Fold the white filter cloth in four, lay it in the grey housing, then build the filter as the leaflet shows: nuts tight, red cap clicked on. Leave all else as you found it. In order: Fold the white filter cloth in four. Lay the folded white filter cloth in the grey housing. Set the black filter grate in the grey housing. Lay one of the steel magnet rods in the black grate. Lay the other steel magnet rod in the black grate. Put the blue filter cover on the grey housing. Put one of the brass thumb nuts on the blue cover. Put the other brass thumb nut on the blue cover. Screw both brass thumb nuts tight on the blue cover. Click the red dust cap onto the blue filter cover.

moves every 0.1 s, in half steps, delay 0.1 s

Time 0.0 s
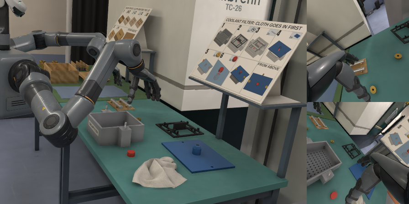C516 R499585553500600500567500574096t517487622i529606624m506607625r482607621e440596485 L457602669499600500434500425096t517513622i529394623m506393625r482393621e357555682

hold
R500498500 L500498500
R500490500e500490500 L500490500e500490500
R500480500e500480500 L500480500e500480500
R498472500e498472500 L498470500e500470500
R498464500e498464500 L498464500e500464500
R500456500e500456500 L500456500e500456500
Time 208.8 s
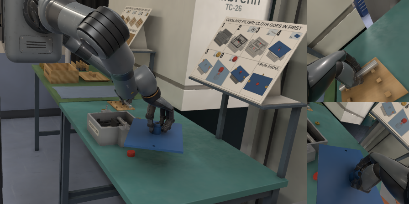C516 R517603529501600500574499567027t518522624i525567625m506565625r486559621e477516434 L475636710500600500411500455015t516470624i525439625m506438624r486440621e393541654

hold
Lt502479493
Lr500504499
hold
L500484498
Rt503532489 L497456492
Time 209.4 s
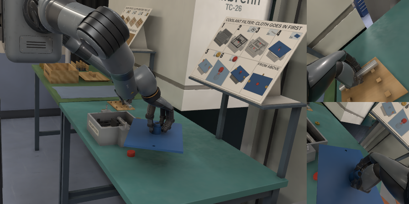C516 R517603529500600500574499567027t518522624i525567625m506565625r486559621e477516434 L475636710500600500411499455015t516470624i525439625m506438624r486439622e392541654

L496440472
L489444437502498498500
L489454409
L488458403502500496500
L490462402
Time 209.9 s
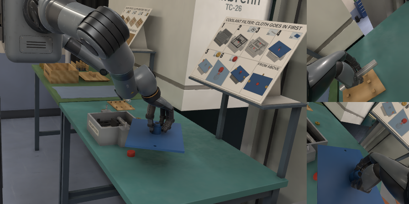C516 R517603529501600500574499567027t517522624i525567625m506565625r486559621e477516434 L473623693501600501411502454015t516470624i525439625m506438624r486439622e374536657

L490464402500500498500
L490464404500500498500
L488464403500500496500r500505498
L488464403
L488466403500500498500
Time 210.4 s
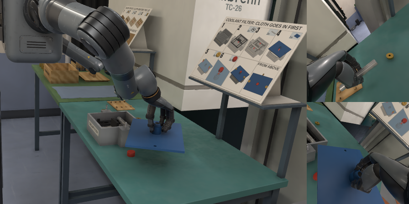C516 R517603529500600500574499567027t517522624i525567625m506565625r486559621e477516434 L470613666504600502411504454015t516470624i525439625m506438624r486440621e362535655

L488470403502500498500
L490474400502500498500
L490480398500500498500
L488488397500500498500e497530484
L488494397502500498500e501536482
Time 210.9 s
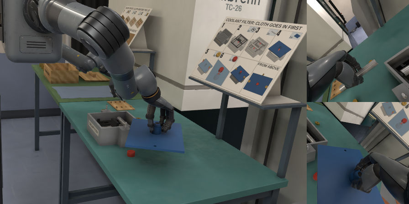C516 R517603529500600500574499567027t517522624i525567625m506565625r486559621e477516434 L468608642506600503412507454015t516470624i525439625m506438624r486440621e358539652

L488496397502500498500e504546476
L488500397500500498500e506552471
L488500397500500498500e509554467
L490498397502500496500e515554463
L488498397
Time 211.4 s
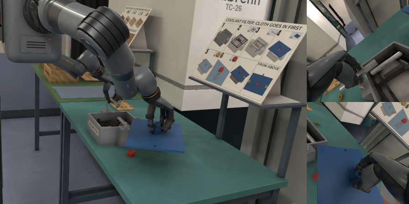C516 R517603529501600500574499567027t517522624i525567625m506565625r486559621e477516434 L465608614509600505412510454015t516470624i525439625m506438624r486440621e359552645

L488504397500502498500
L488512401500502498500
L491526418
L494538446500500500500e514530469
L496536472e509514485
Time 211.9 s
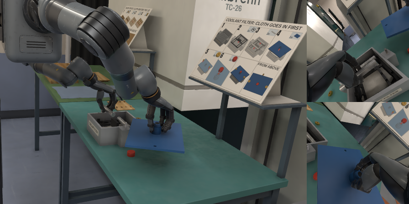C516 R517603529500600500574499567027t517522624i525567625m506565625r486559621e477516434 L462613589511599506412512454015t516470624i525439625m506438624r486440621e364567630

L497518490
hold
hold
hold
hold
hold
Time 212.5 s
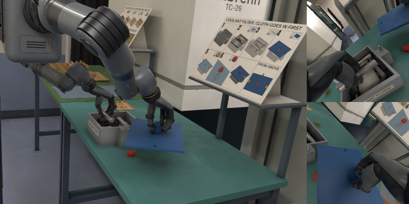C516 R517603529501600500574499567027t517522624i525567625m506565625r486559621e477516434 L462616587511599505412512454015t516470624i525439625m506438624r486440621e364568630

hold
L498512500
L498528500502502500500
L498532500
Rt506532489 L498528500
hold
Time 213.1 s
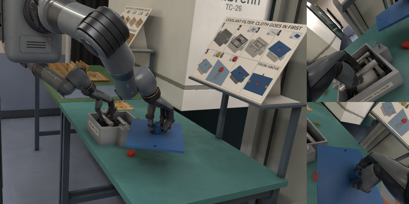C516 R517603529501600500574499567027t517522624i525567625m506565625r486559621e477516434 L462621588511599506412512455015t516470624i525439625m506438624r486440621e364568629

L498502498
L500498498
hold
hold
L498502500m500503499r500506497
L498506500
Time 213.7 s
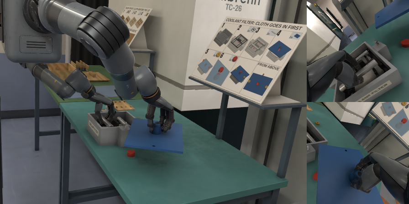C516 R517603529501600500574499567027t518522624i525567625m506564625r486559621e477516434 L462623588511599506412512455015t516470624i525439625m506438624r486440621e364568629

L498508500
Rt503532489 L500508500r500504498
L500510500
L498510500498500498500
L498508500
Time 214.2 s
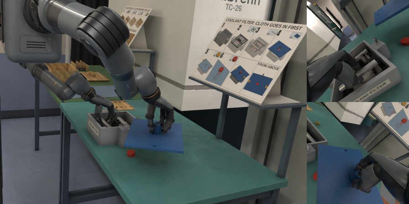C516 R517603529501600500574499567027t517522624i525567625m506565625r486559621e477516434 L462626588511599506412512455015t517470624i525439625m506438624r486440620e364569628

L498508500500500500500r500502499
L500510500
L500512500
L500496500
hold
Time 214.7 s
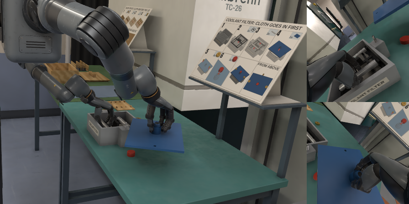C516 R516603529501600500574499567027t517522624i525567625m506565625r486559621e477516434 L462628587512599506412513455015t516470624i525439625m506439624r486440620e364569628

L500498502
hold
hold
hold
L500500502t502484495i499509497r500502499
